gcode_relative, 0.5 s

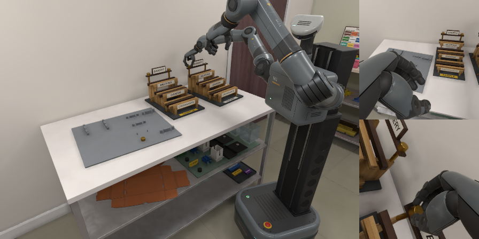R 341 -826 218, -5 -15 -99, 84 -54 4, 14, tips 16 35 122, 25 65 124, 6 66 124, -13 42 57. L 466 -3 522, -40 -34 -85, -76 64 10, 29, tips 17 -24 123, 26 -70 125, 6 -70 124, -15 -70 121. Base. Camera 885 899 728, -22 -85 -48, -96 27 -3

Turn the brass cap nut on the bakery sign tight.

T1 G91 G1 X1.1 Y-0.3 Z-0.1 A-0.1 B0.1 C-21.8 S0.0
T2 G91 G1 X0.0 Y0.0 Z0.0 A0.0 B0.0 C0.0 S29.1
